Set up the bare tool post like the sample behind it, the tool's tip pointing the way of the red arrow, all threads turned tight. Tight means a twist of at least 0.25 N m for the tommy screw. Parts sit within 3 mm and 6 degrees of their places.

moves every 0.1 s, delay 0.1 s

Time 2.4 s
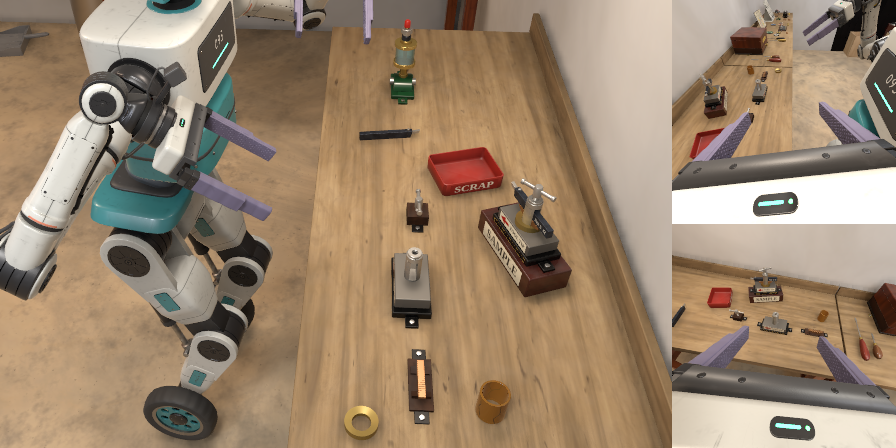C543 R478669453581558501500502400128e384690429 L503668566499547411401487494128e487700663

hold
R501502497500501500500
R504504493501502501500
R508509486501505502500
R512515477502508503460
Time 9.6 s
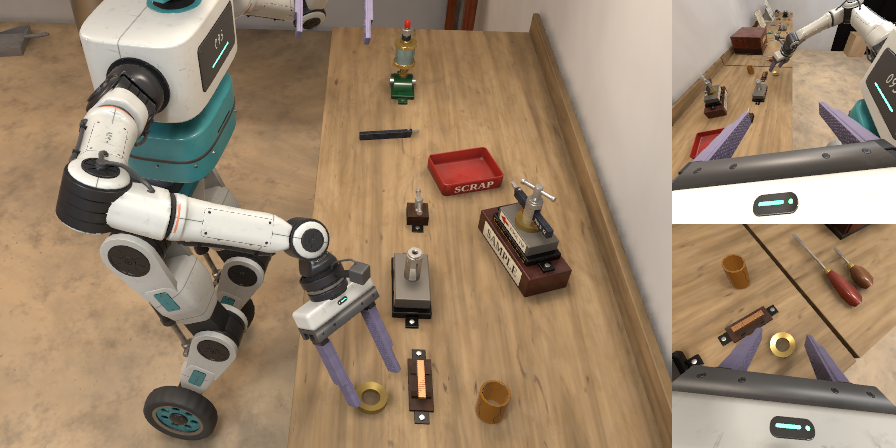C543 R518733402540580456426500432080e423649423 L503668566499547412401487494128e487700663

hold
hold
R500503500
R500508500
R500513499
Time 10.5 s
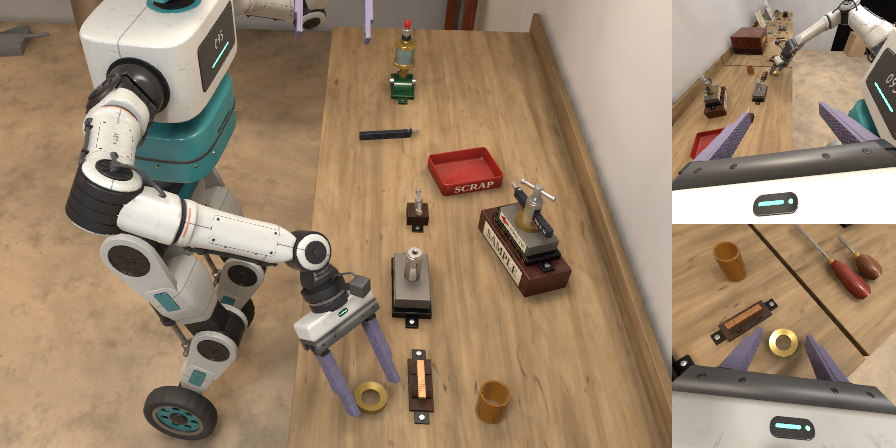C543 R519740402540581457426500432080e426650423 L503668566499547412401487494128e487700663

hold
hold
R499500500500500501460
R499500500500500501460
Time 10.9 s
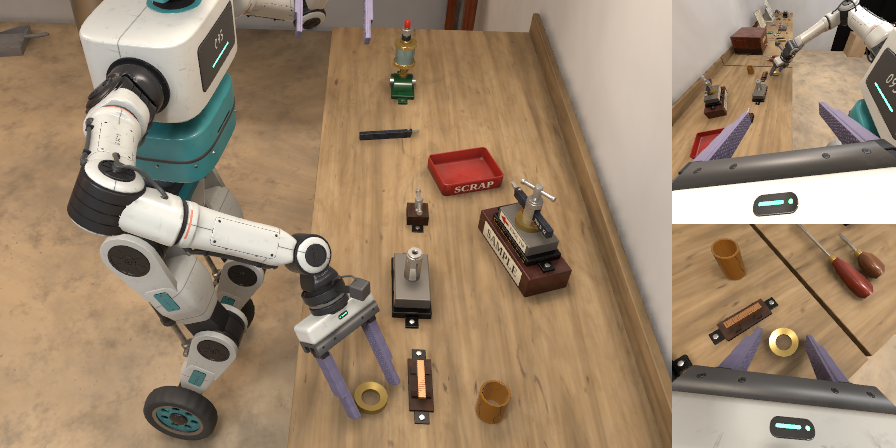C543 R519740402540581457426500432080e426650423 L503668566499547411401487494128e487700663

R500500500500500500460
hold
R500501500500500500460
R500501500500500500490
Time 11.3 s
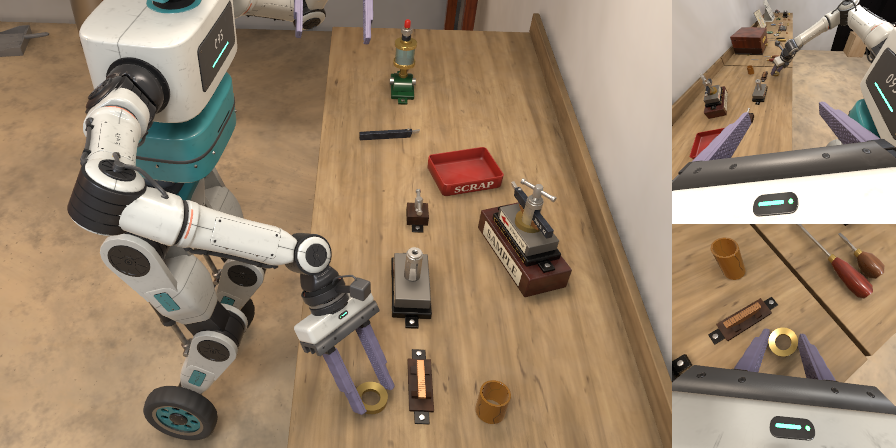C543 R519740402540581457426500432054e426650423 L503668566499547411401487494128e487700663

R500501500500500500490
R500501500500500500490
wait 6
R501497502500499500500
R502491504500498500500
R504481510500495500500
R507474517500493500500
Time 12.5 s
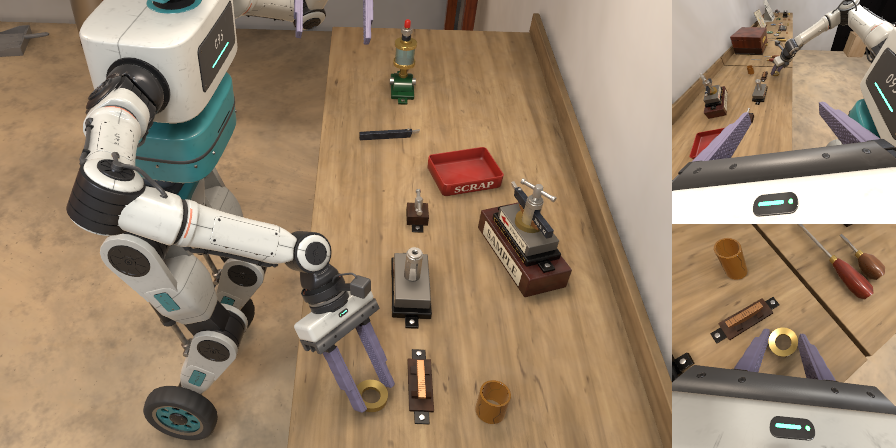C543 R519738404541581458428500431054e425649423 L503668566499547412401487494128e487700663

R510471526500491500500
R513471533500489500500
R515473539500488500500
R515475542500487500500
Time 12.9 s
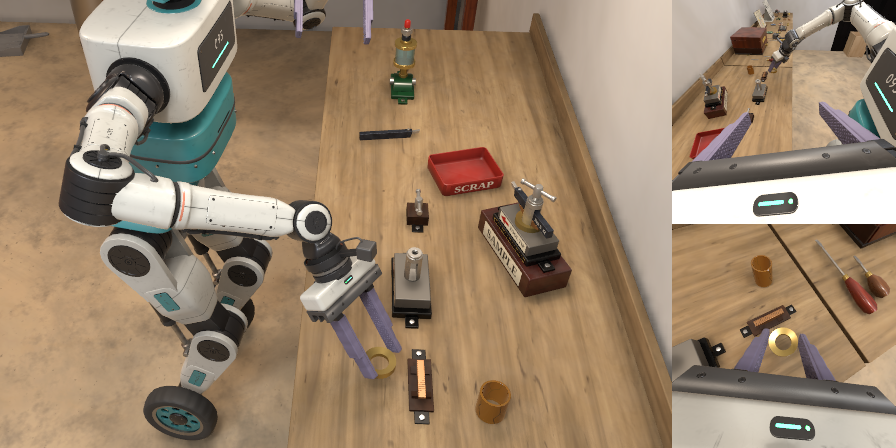C543 R524726416546581464439500421054e424644424 L503668566499547411401487494128e487700663

R516476544500487500500
R516478545500487499500
R516481546500487499500
R516482545501488500500
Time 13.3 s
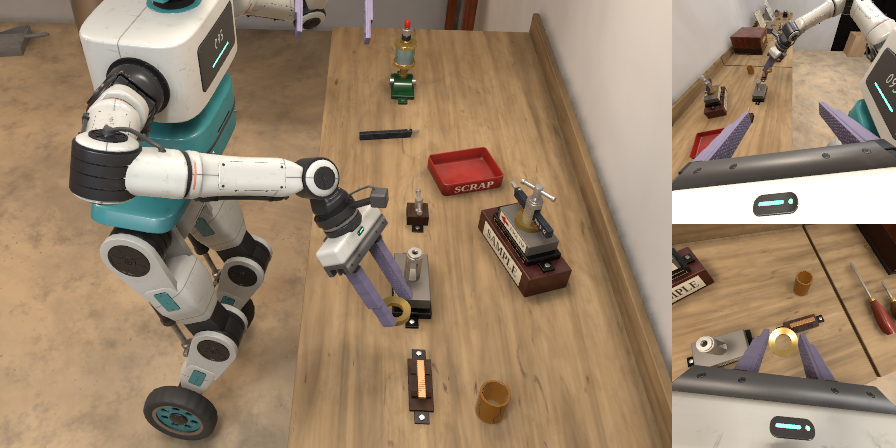C543 R532715437554581475458500409054e430637428 L503668566499547412401487494128e487700663

R516485544501488500500
R515489542500489500500
R513494538500490500500
R511498533500491500500
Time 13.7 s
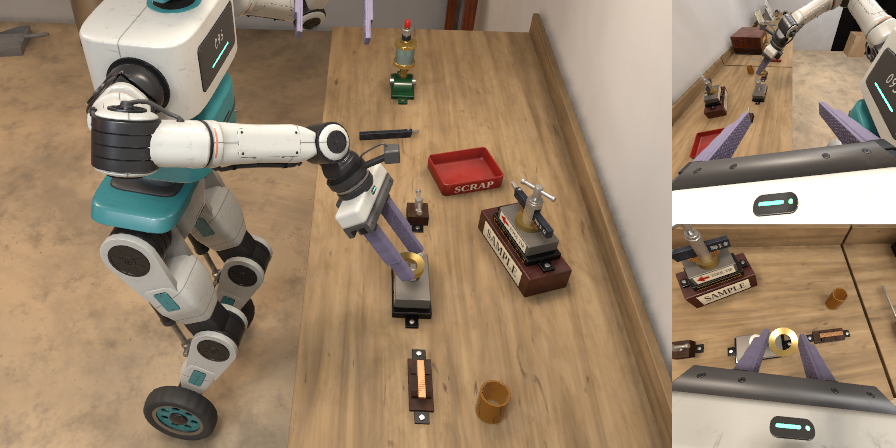C543 R538710454556581483471500404054e438631433 L503668566499547412401487494128e487700663

R508501523501493500500
R505502513501496499500
R502502506500498499500
hold
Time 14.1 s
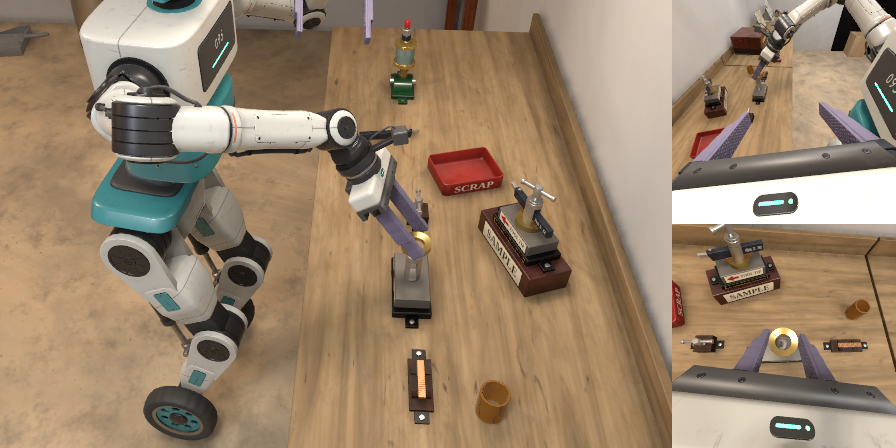C543 R541711462558581488480500402054e441630435 L503668566499547412401487494128e487700663

hold
hold
R499502499
R499504499
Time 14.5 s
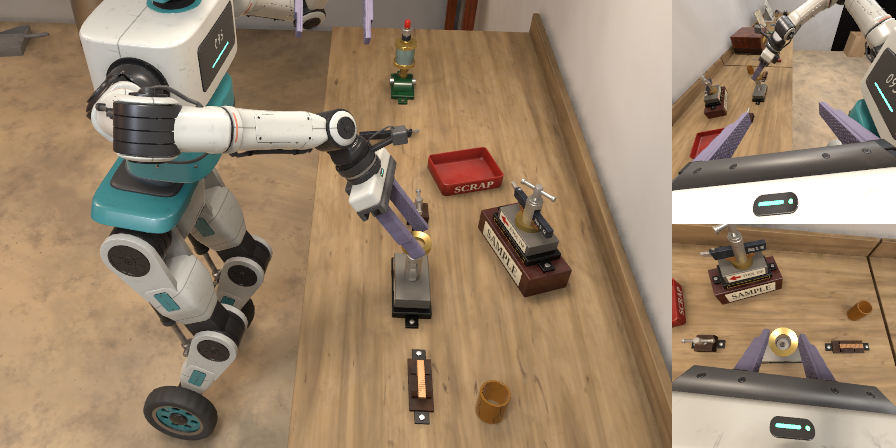C543 R541711462558581488480500402054e441630435 L503668566499547411401487494128e487700663

R499508500
R500512500500500501500
R500515500
R500517500
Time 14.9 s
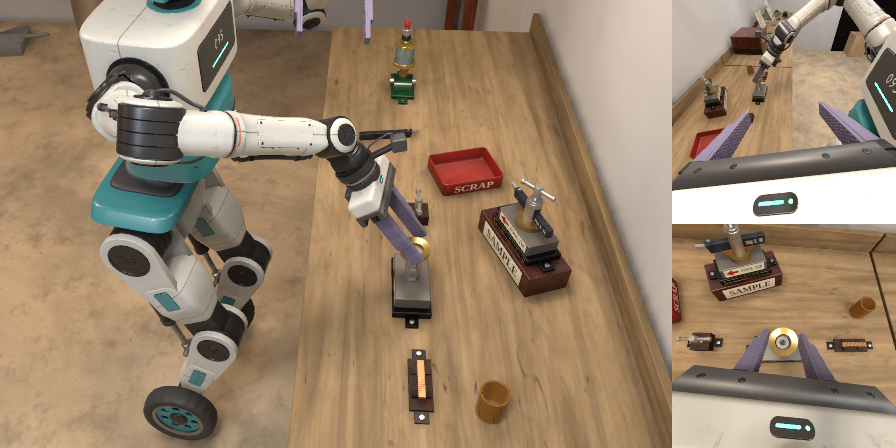C543 R541716462557581488480500402054e443632435 L503668566499547411401487494128e487700663

R499521500
R500523500
R500523500
R500520500
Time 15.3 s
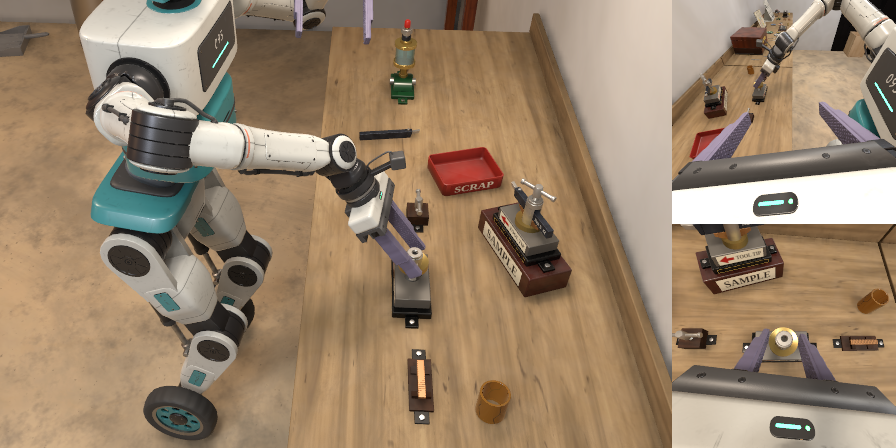C543 R541726462557581488480500402054e446635435 L503668566499547412401487494128e487700663

R499514500
R499507500
R500502500
hold
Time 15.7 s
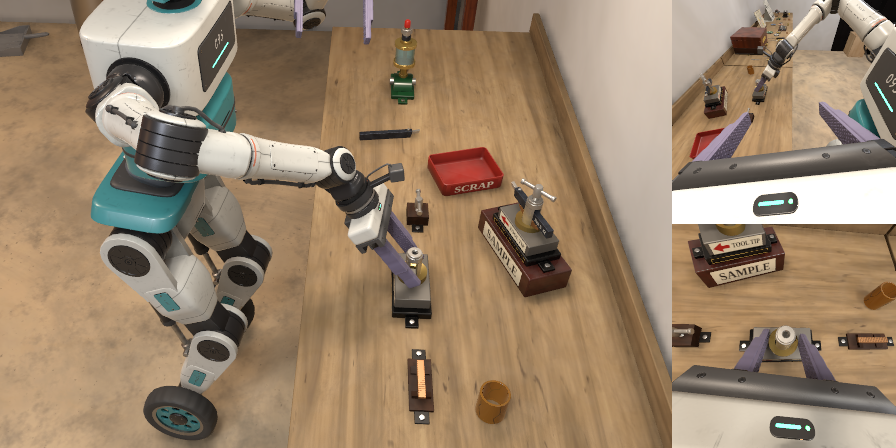C543 R541730462557581488480500402054e448637435 L503668566499547412401487494128e487700663

hold
R500500500500500500521
hold
hold
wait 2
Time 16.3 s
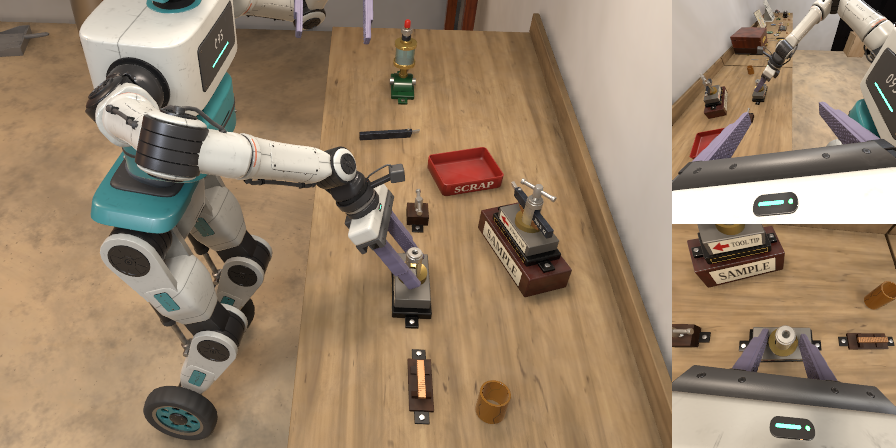C543 R541730462557581488480500402075e448637435 L503668566499547411401487494128e487700663

hold
R499499500
R497497500 L500503500
R495493501 L500506501
R491484501 L500513503
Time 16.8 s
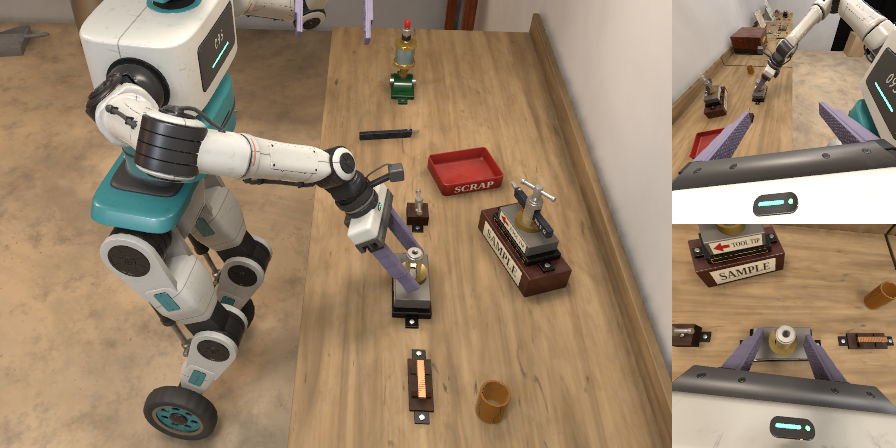C543 R540729462557581488480500402075e447637435 L503669566499547411401487494128e486701663

R487476501 L501519504
R483470499e474493491 L501524504
R482467496 L500527504
R482466492 L500525504
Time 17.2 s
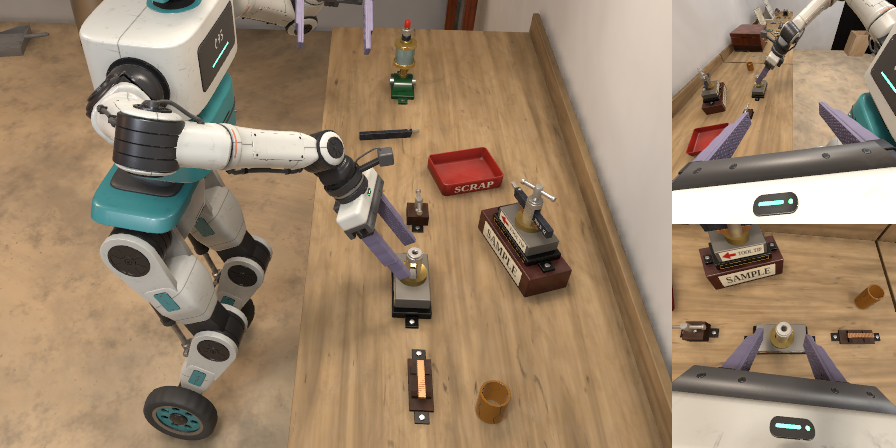C543 R534718462557581488480500402075e436633431 L504678568499546411401487494128e478708665

R483468488 L501521504
R484473486 L500515503
R487479486500500500500 L500509502
R491486490
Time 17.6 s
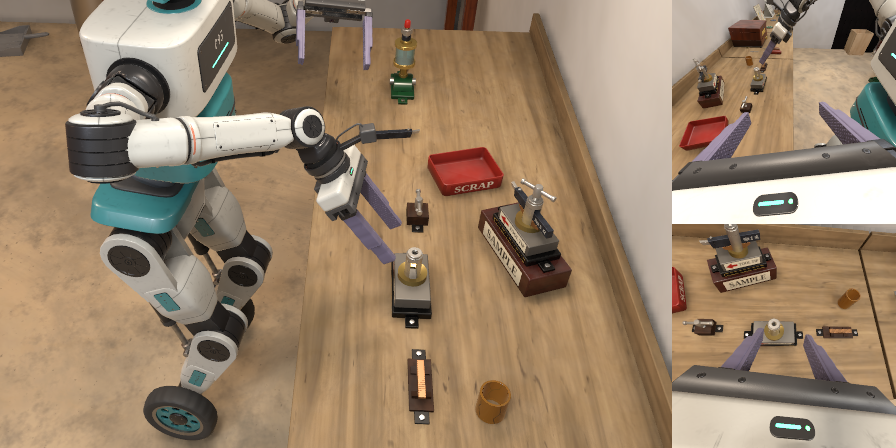C543 R526704457558581489480500402075e423634428 L504686569499546411401487494128e473712666

R495493495 L501502500
R498497498
L500500500
hold
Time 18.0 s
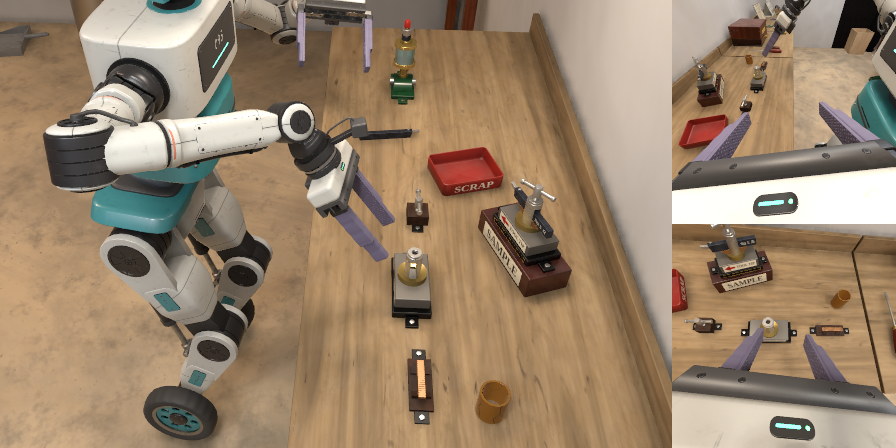C543 R525702455558581489480500402075e421635427 L504687569499546411401487494128e473713666

hold
hold
B501500494
B502500483
B503500470
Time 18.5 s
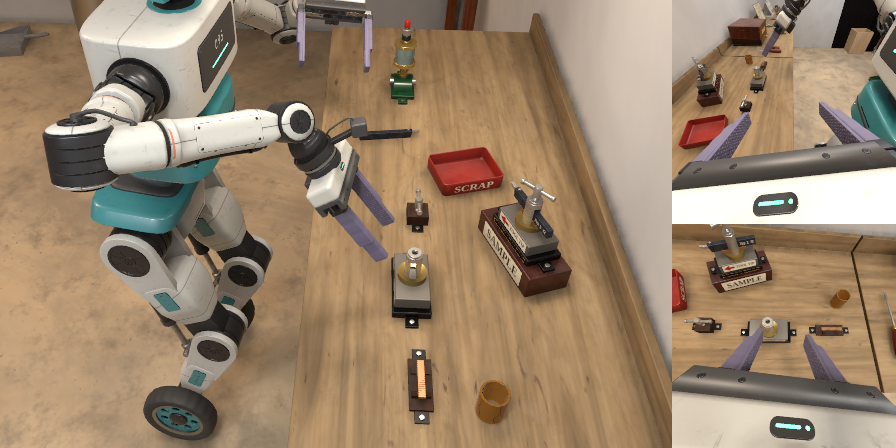C543 R523702453557581487478500402075e418635427 L504687567497546411401487496128e475712664

R499501498 B503500459
L500500499 B504500449
B506500441
B507499434
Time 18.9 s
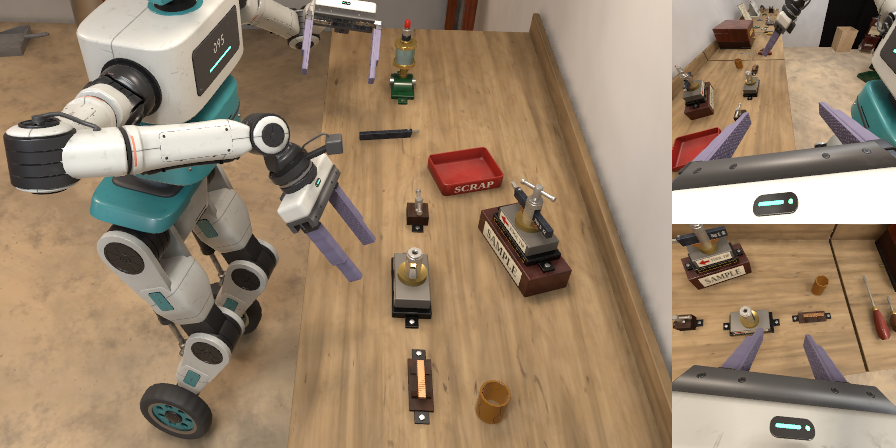C543 R510702439555581480466500406075e400635427 L506687555486547413401487509128e492712653

R500500499 B507499428
B507499424
R499500500 L499500500 B507500422
B507500423
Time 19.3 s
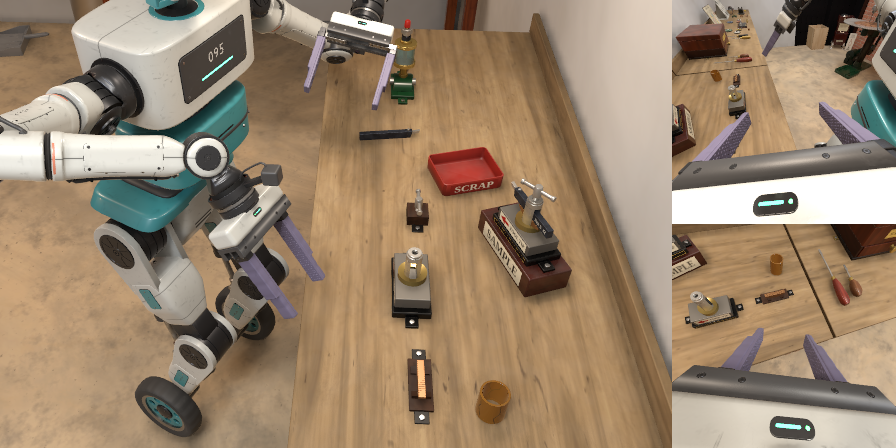C543 R484702419550581469446500416075e373635432 L506687533467547418406487530128e514712632

B507500426
B507499430
B506499436
B505500444
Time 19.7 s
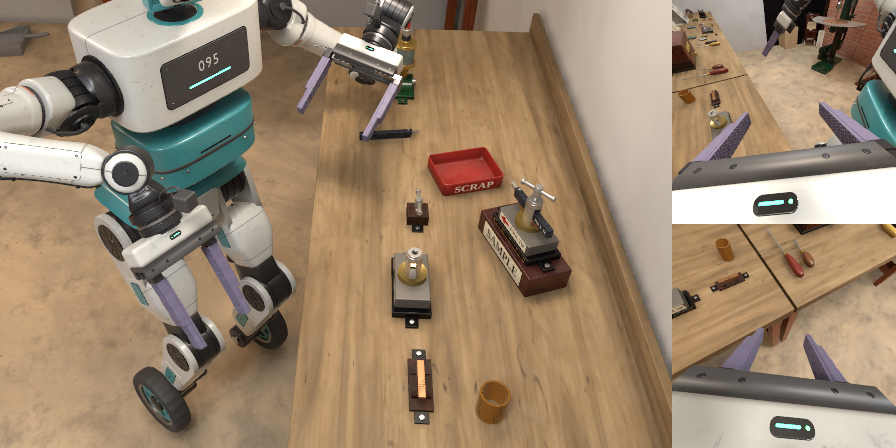C543 R454702406542581458429500429075e350635442 L500687512450547427415487550128e530712607

B504500454
B504500464
R501500500 B503500475
L501500500 B501500487
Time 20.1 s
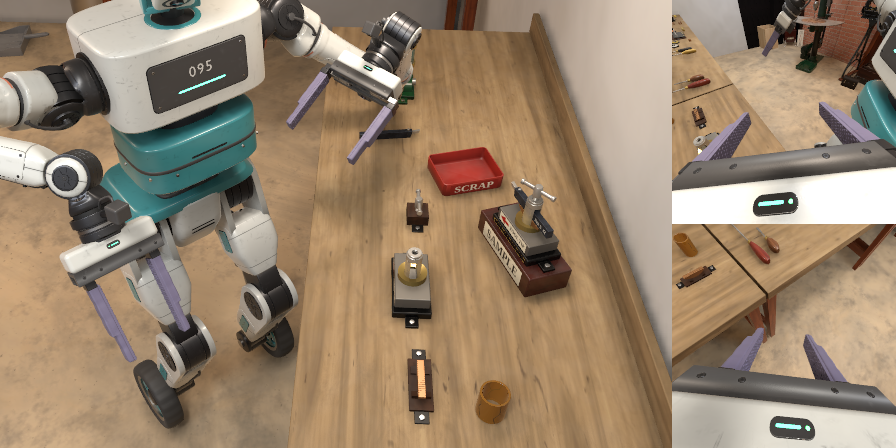C543 R435702401536581453421500439075e338635449 L495687500441547434422487561128e536712593

R502499501 L501500501
hold
hold
hold
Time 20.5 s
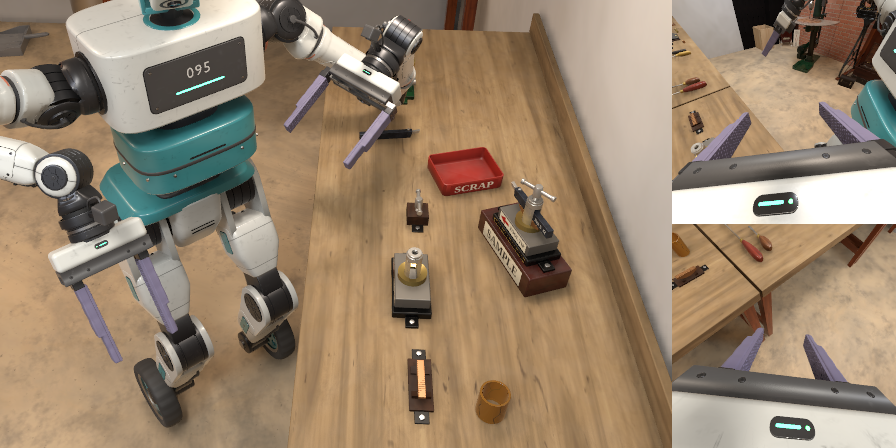C543 R434702401535581453420500440075e338635450 L495687499440547435423487562128e536712592

hold
L500500499
L503502495501499500500
L506505488502498499500
L512509478503496498500
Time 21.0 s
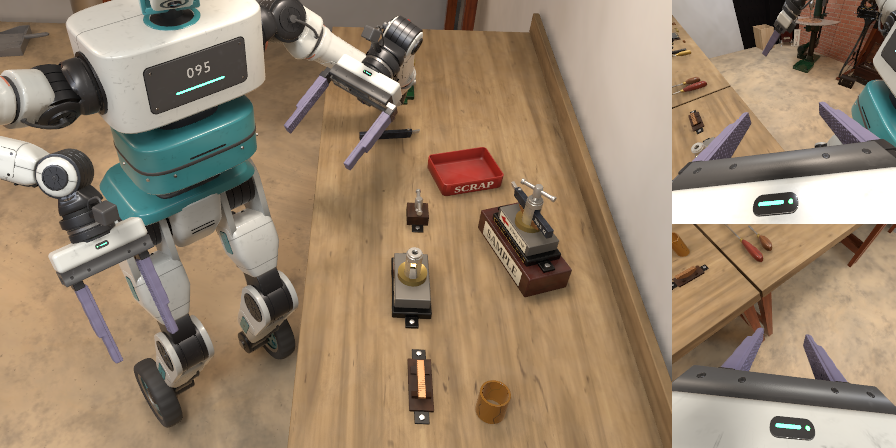C543 R434702401535581453420500440075e338635450 L496688498441547435422486561128e537712591

L517513469503494497460
L520516462504493496460
L521517459505492496460
L522518458505491496500e503497469
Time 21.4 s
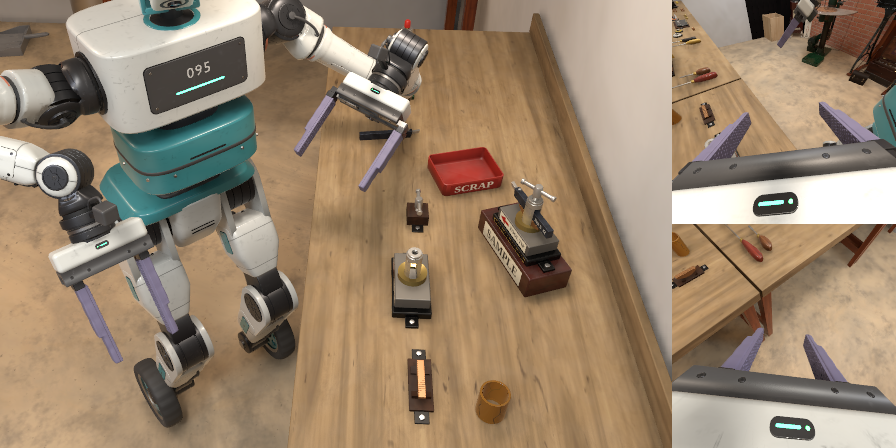C543 R434702401535581453420500440075e338635450 L504694481450555433416487552128e540709581

L523519458505491496500e501498469
L524519458505491495460e500495468
L524519457505491495460
L524519456505491495460
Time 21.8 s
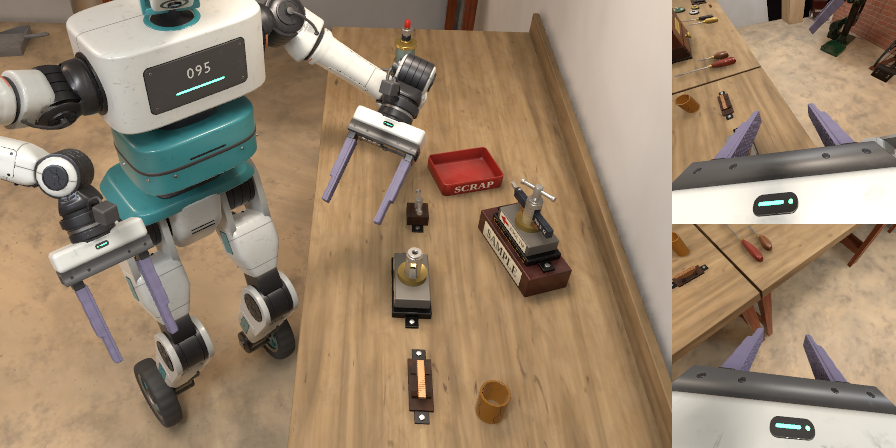C543 R434702401535581453420500440075e338635450 L512702465461562432410488542088e540707567

L524520456505491496460
L524520456505491496460
L524520457505491495478
L523520458505491495500
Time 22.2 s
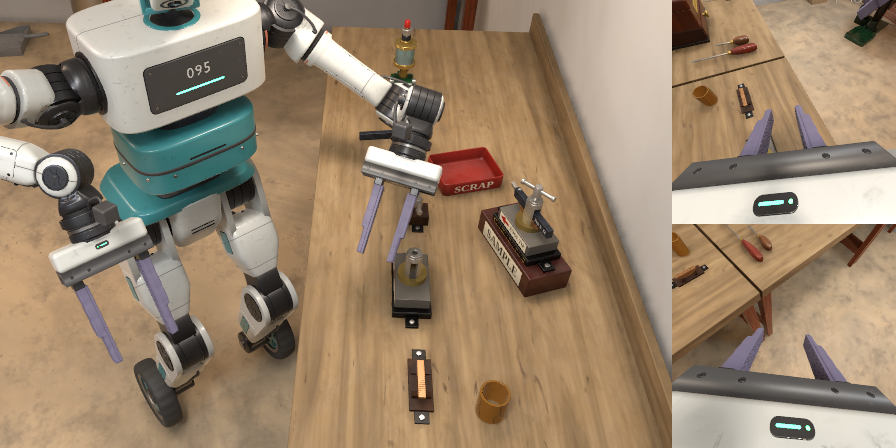C543 R434702401535581453420500440075e338635450 L522710446473570434405491529030e538703552

L523521458505491495500
L523523459505491495500
L522524461505491496500
L519525466504492496500
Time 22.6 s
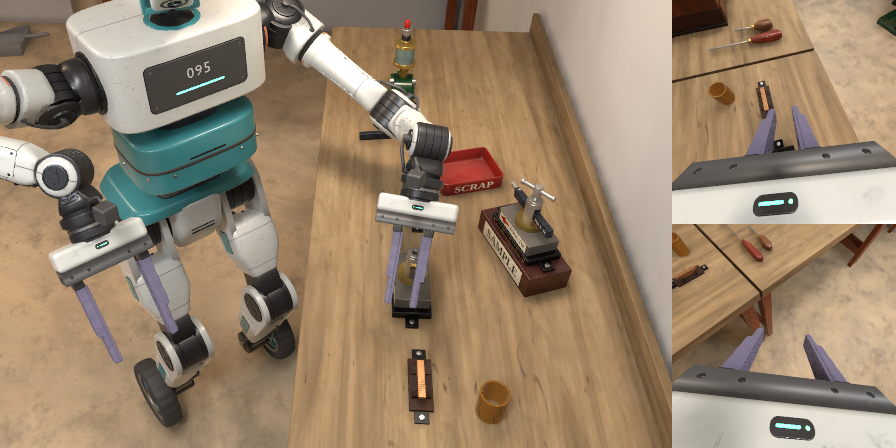C543 R434702401535581453420500440075e338635450 L532720428486577438402496517030e533697537

L516525472504493496500
L511521480503494497500
L506514488501496498500
L503507495
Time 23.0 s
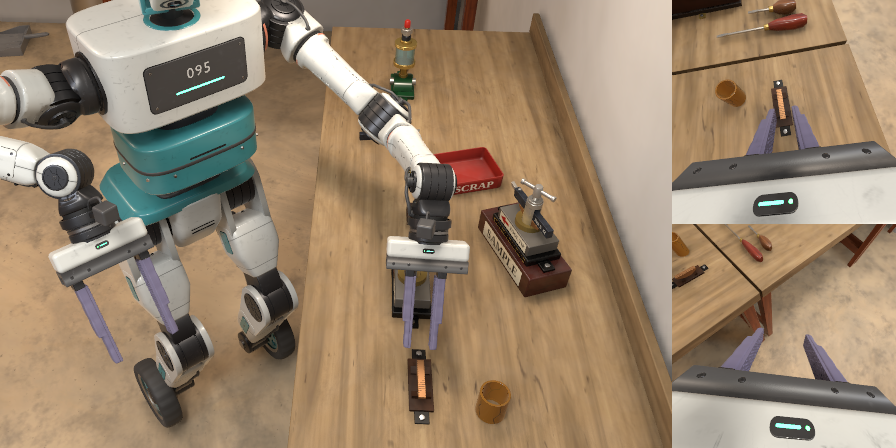C543 R434702401535581453420500440075e338635450 L538730418495581441400499508030e527693529

hold
hold
hold
L500505500
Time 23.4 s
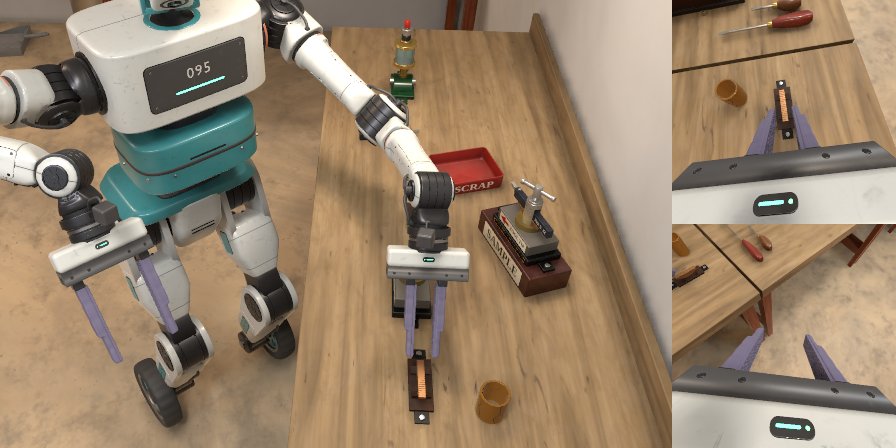C543 R434702401535581453420500440075e338635450 L538731417496581441400500507030e527693529

L500510500501500500500
L500514500
L500515500500499500500e495509500
L500514500
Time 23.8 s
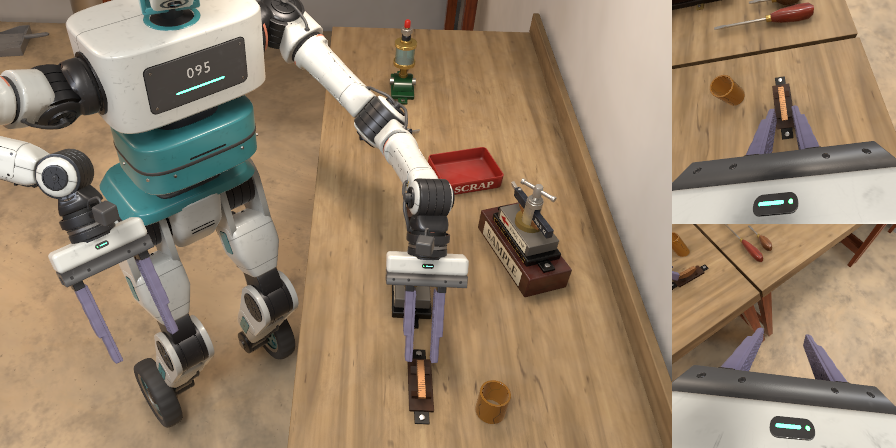C543 R434702401535581453420500440075e338635450 L538736417496581442400500506030e526695529

L500509500
L500504500
hold
hold
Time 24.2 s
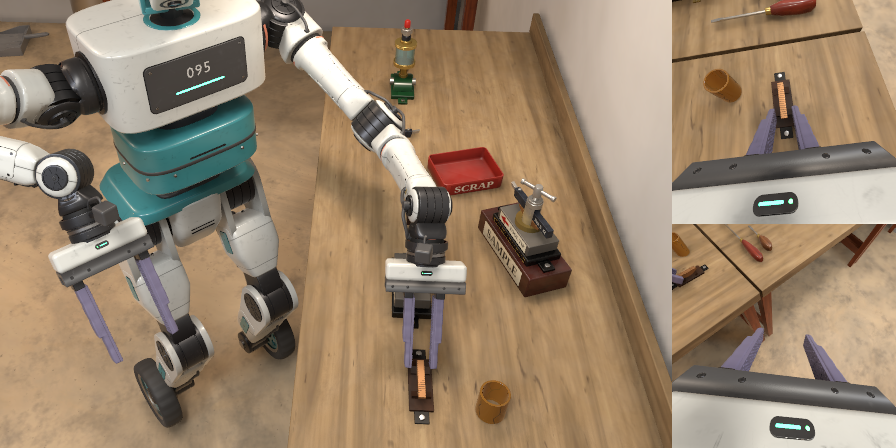C543 R434702401535581453420500440075e338635450 L538738417497581441400500506030e525697529

L500500500500500500470
hold
hold
hold
L500501500
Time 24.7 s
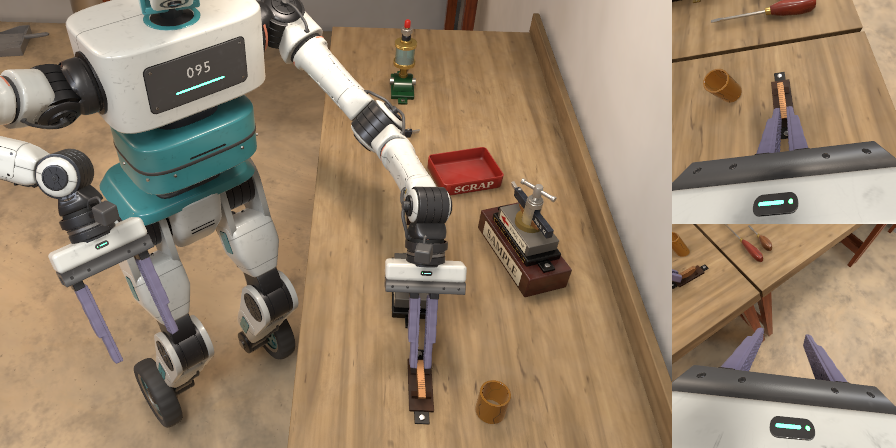C543 R434702401535581453420500440075e338635450 L538738417497581441400500506011e525697529

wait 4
L500496501
L500491503501500501500
L501481510501499503500
L501475519501498504500
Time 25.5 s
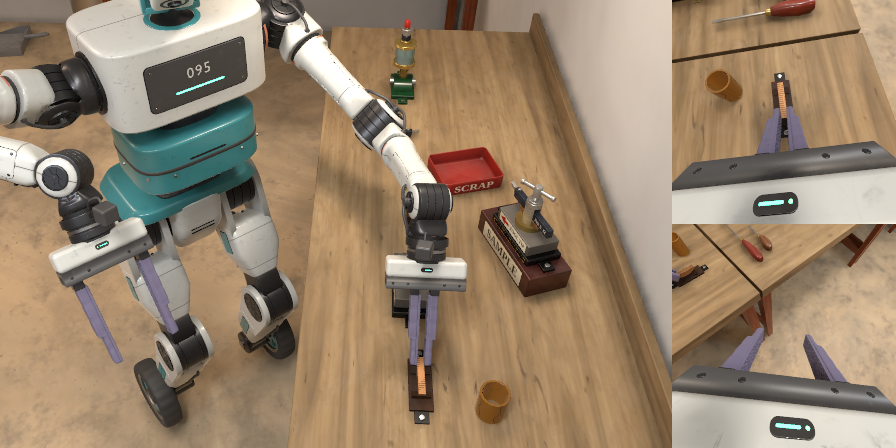C543 R434702401535581453420500440075e338635450 L538735419495582442400498505011e527696530

L502472529502498505500
L504473536503497506500
L506474541502497506500
L507476543502498506500
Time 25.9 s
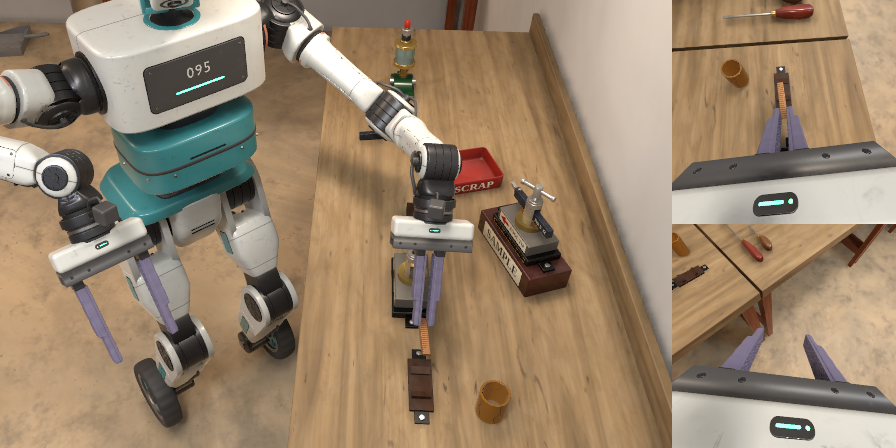C543 R434702401535581453420500440075e338635450 L540723433492583444400491501011e535696540

L509478545502499504500
L510480545501499503500
L510483546e513504532
L509485546501500500500
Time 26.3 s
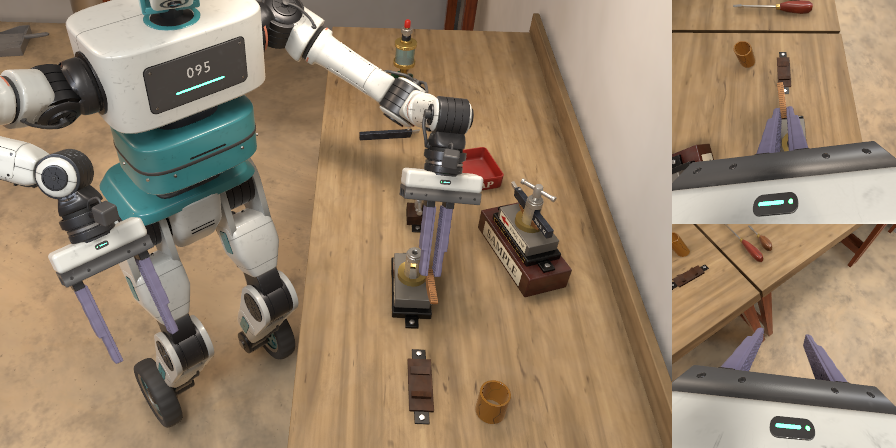C543 R434702401535581453420500440075e338635450 L545714453489583445401486499011e542697554

L508490547500501498500
L506494548499502497500
L501502547498502496500
L496510544498503496500
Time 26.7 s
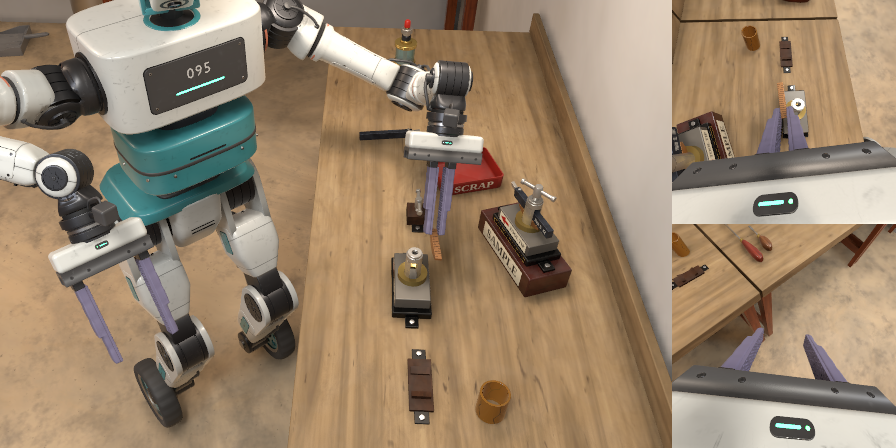C543 R434702401535581453420500440075e338635450 L547712473493582444400491500011e545699573

L491519538498504495500
L487525531498504495500e491510545
L485525519499504496500e490511531
L487522508499503498500
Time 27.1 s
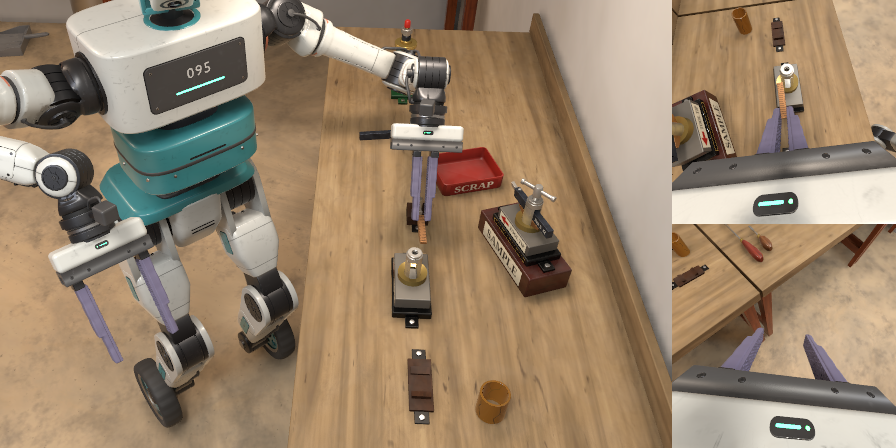C543 R434702401535581453420500440075e338635450 L542722487496581441400499507011e542703592

L492515499
L496507495
L499502496
L500500498500500499500
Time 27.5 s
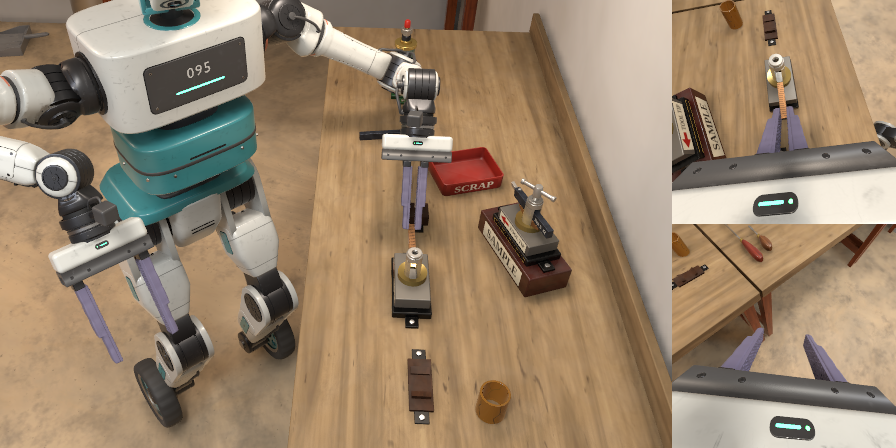C543 R434702401535581453420500440075e338635450 L540726486495581441400499507011e541705592

L500500500
hold
L500500500
L500500497
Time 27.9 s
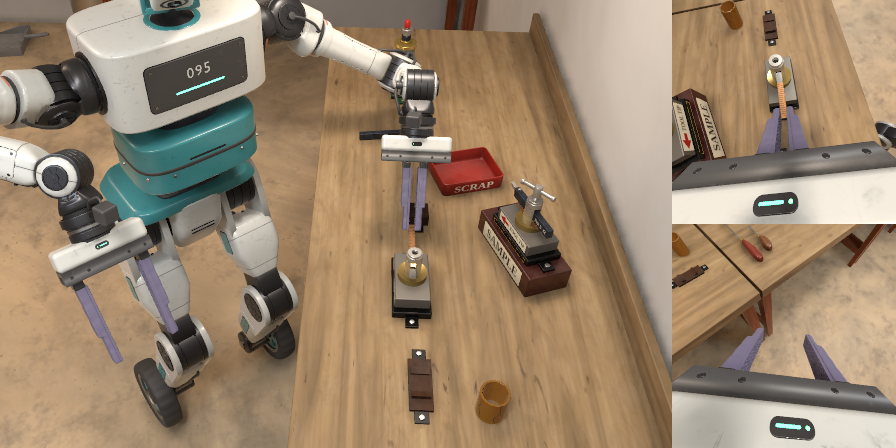C543 R434702401535581453420500440075e338635450 L540726486496581441400500507011e541705592

L500500493
L499500490
L499500489
L500500491
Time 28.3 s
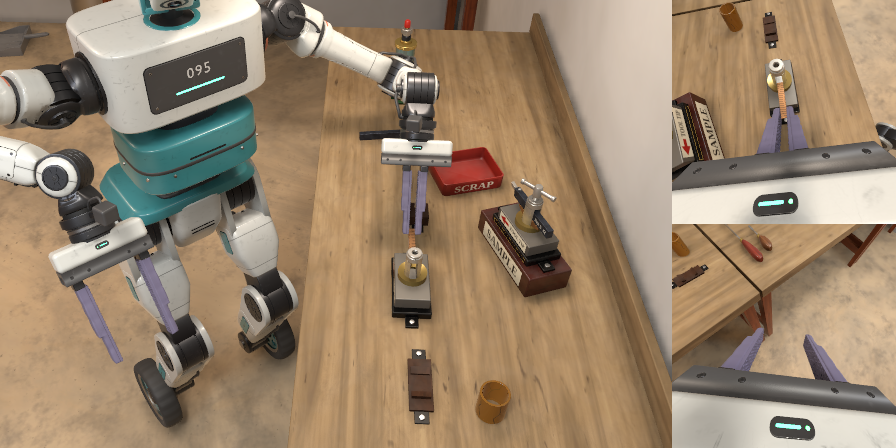C543 R434702401535581453420500440075e338635450 L540726482496581442400500507011e541706588

L500499494
L500499495
hold
hold
L500499497
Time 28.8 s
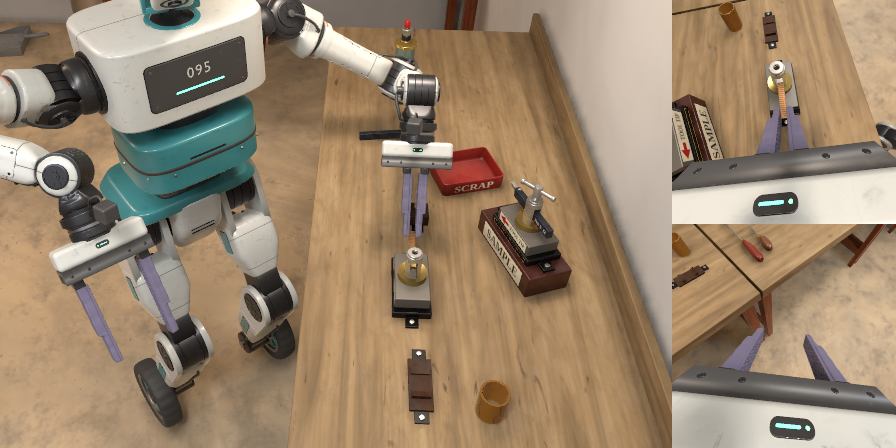C543 R434702401535581453420500440075e338635450 L540726482496582442400500507011e542706587

L500499499
L501499499
hold
L502499499
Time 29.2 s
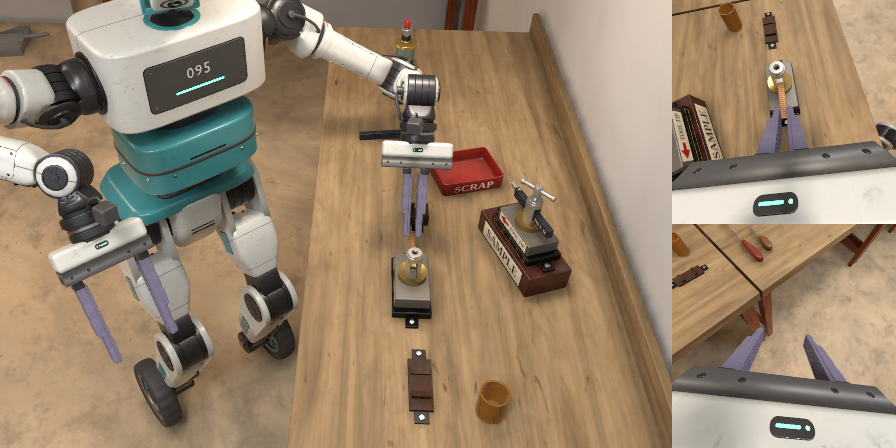C543 R434702401535581453420500440075e338635450 L540726482496581442400500508011e542706587

L502499498
L500499497
L498500496
hold
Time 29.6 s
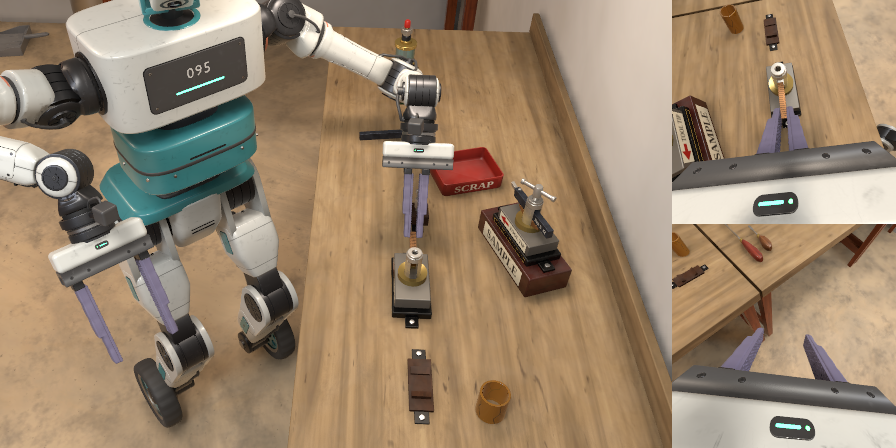C543 R434702401535581453420500440075e338635450 L540726481496581441400500507011e541706587

hold
hold
L499499496
L499499492
L499500486
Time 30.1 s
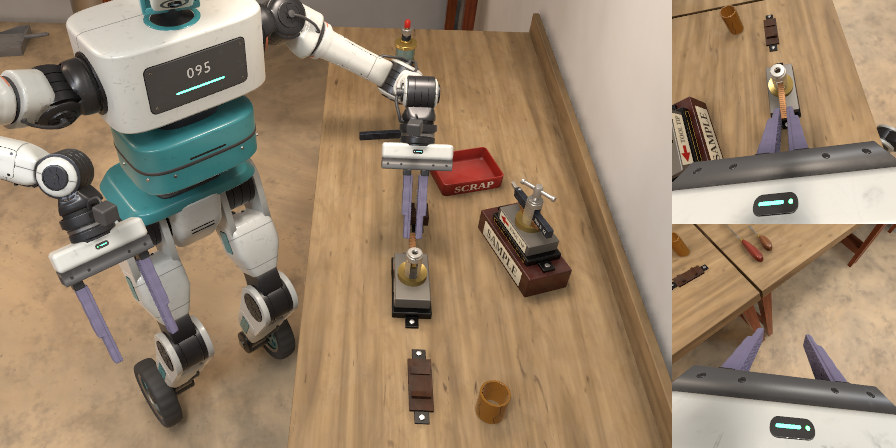C543 R434702401535581453420500440075e338635450 L540726479496581441400500507011e541707584

L498500481
L498501481
L498503485
L499504490
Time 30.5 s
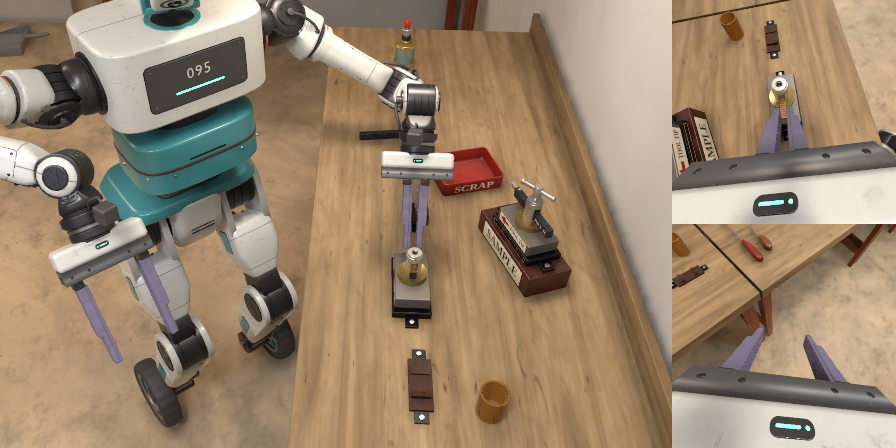C543 R434702401535581453420500440075e338635450 L539726472496581442400500507011e541707577

L499505494
L499505497500500501500
L499504499
hold
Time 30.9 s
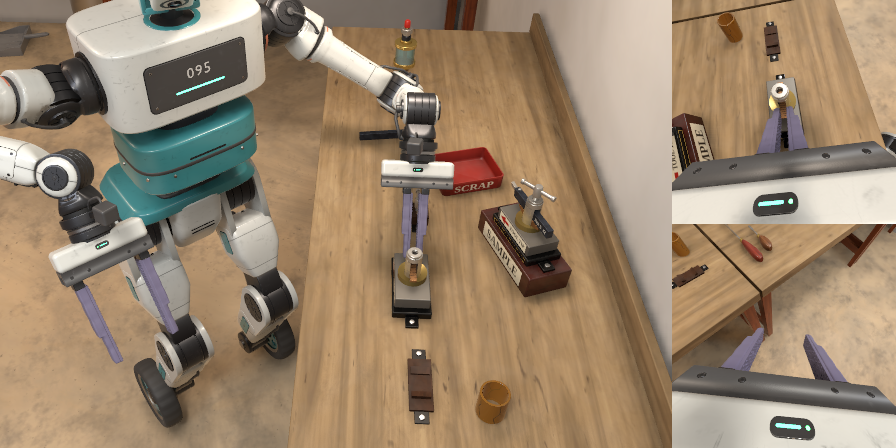C543 R434702401535581453420500440075e338635450 L539728469496581442400500507011e540708576

hold
hold
L500500500500500500515
hold
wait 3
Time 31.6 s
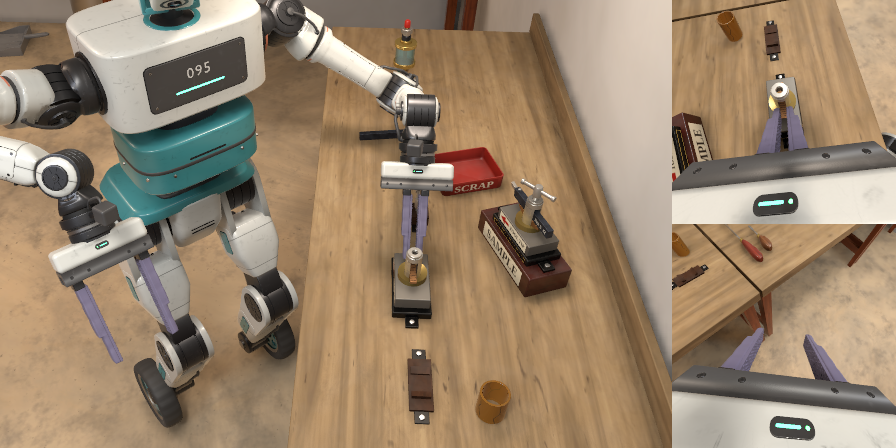C543 R434702401535581453420500440075e338635450 L539729469496581442400500506012e540708576

hold
L500498501
L500495503
L500490508501501499500
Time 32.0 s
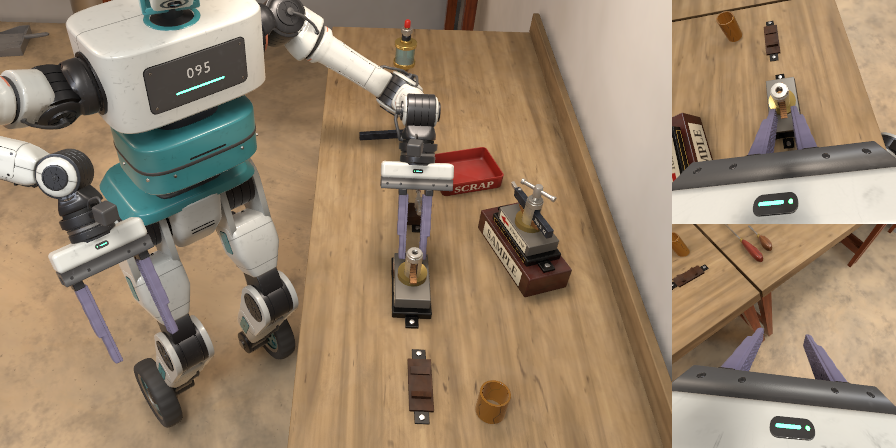C543 R434702401535581453420500440075e338635450 L539728470496581442400500506026e541708576

L501485515503504499500
L502482522505506498500
L503480528508509498500
L503479534510511498500
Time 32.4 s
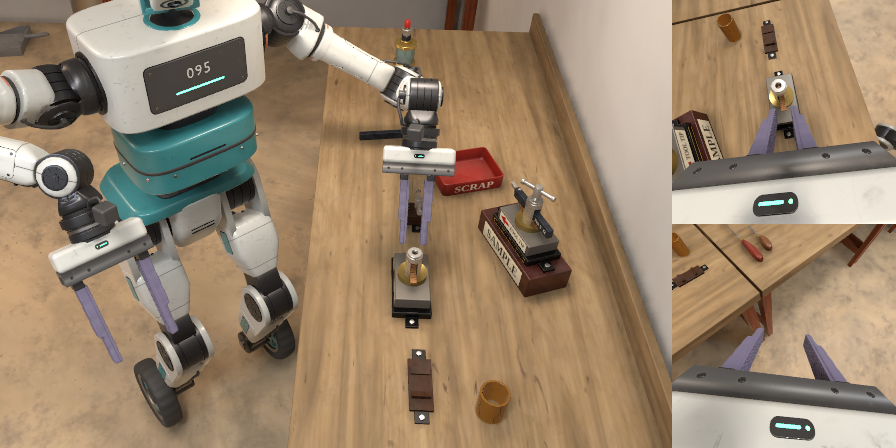C543 R434702401535581453420500440075e338635450 L540721477494584446401502513026e544702578

L503480538511513498500
L503482540510514498504e511473513
L504484540510514498500e511469519
L504486541510514498500e510465522
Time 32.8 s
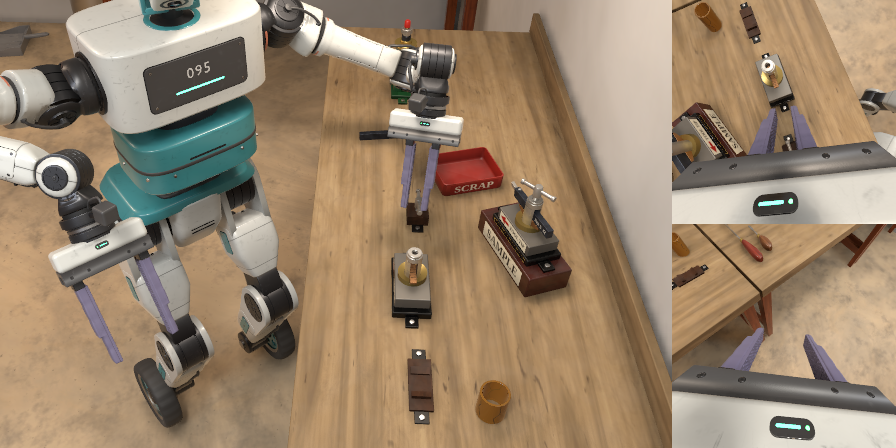C543 R434702401535581453420500440075e338635450 L541713494489591461405502532026e549691584

L504488543510514499500e507467524
L504489545509515500500e503470526
L503491545508515501500e500473525
L502494546508516501500e497478529
